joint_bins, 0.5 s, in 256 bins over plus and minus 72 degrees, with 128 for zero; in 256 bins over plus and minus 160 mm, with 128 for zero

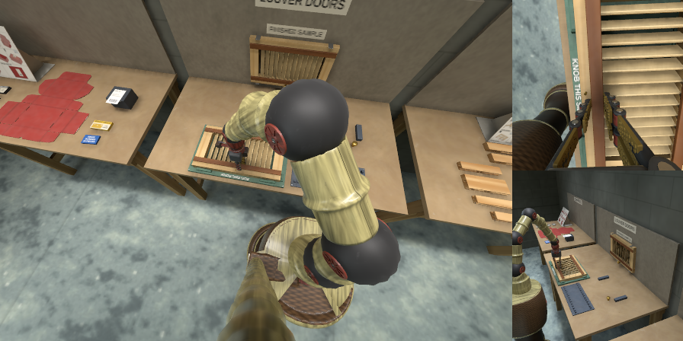R joints -44 12 33 100 0 34 135, 393 356 62, 1 0 -100, 100 0 1, 25. Torso joints 270. Base. Head 11 66. Camera 34 208 850, 40 7 -91, 19 -98 0

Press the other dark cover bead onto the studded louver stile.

128 129 129 127 128 127 128 0 128 128 128 128 128 128
